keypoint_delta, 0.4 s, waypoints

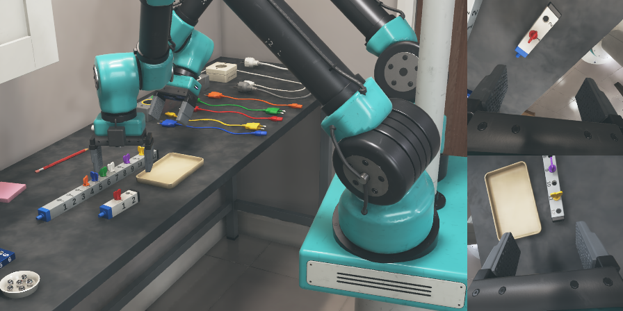R -178 612 1657, -34 76 -55, -84 1 54, 77. L -241 592 1330, -1 100 0, 100 1 -4, 94. Camera 714, -1 40 92, 100 3 0

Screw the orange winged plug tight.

R513485505516500490486501508 L500501500500499500500499500
